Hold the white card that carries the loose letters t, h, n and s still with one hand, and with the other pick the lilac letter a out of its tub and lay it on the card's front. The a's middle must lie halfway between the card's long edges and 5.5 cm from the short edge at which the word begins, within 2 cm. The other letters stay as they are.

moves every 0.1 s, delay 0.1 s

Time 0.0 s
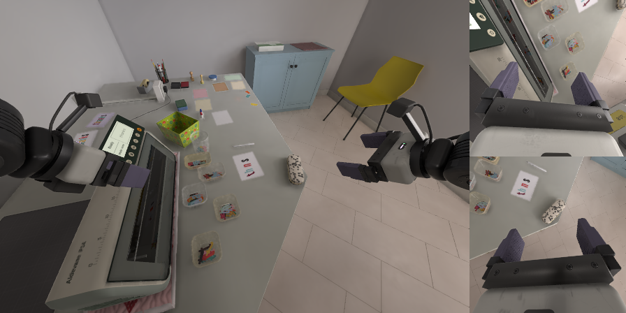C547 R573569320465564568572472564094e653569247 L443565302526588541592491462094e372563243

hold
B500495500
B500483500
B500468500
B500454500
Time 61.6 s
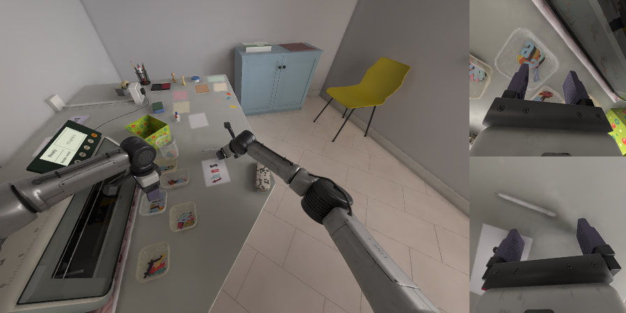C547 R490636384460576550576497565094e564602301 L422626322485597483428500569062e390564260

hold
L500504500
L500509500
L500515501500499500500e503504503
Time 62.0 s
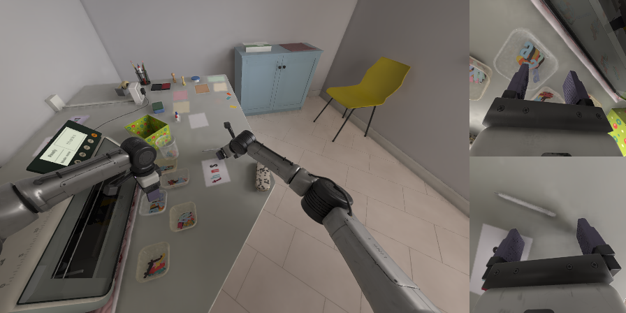C547 R490636384460576550576497565094e564602301 L422627322484597484428500569062e390565260

L501519501
L501517501
L501512501
L501508501
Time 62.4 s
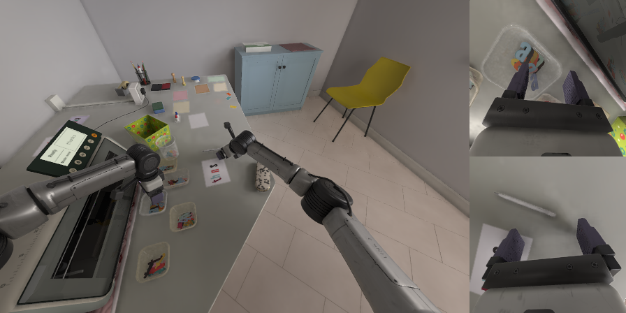C547 R490636384460576550576497565094e564602301 L422635322484597483427500569062e391568261

L501506500
hold
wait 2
L500499501
L501498502
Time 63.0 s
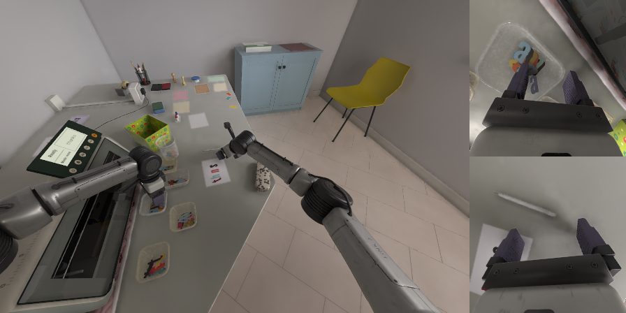C547 R490636384460576550576497565094e564602301 L422637322484597483427500569062e391569261

L502497502
L502497502
L500498503
L499500504
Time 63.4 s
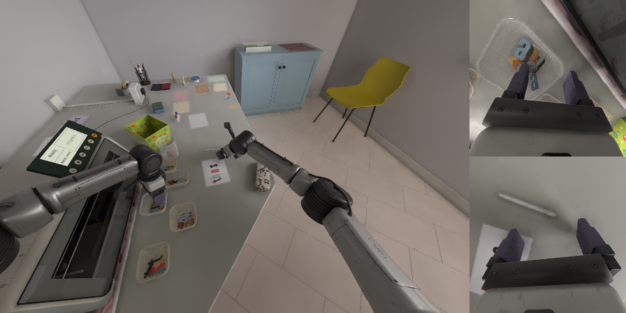C547 R490636384460576550576497565094e564602301 L423635323484597484427500569062e392569262

hold
L499500501
L498499500
L497499500
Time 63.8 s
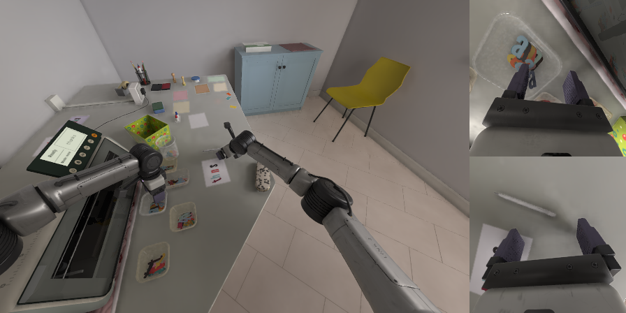C547 R490636384460576550576497565094e564602301 L423635324484597483427500569062e393569263

hold
L498500500
L497500500
L497499499
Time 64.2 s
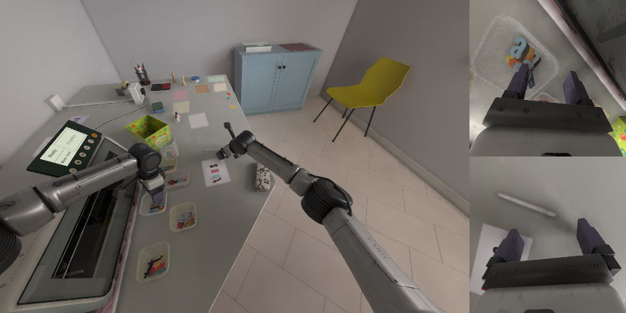C547 R490636384460576550576497565094e564602301 L422635324484597483427500569062e392569262

hold
L500500500
hold
hold
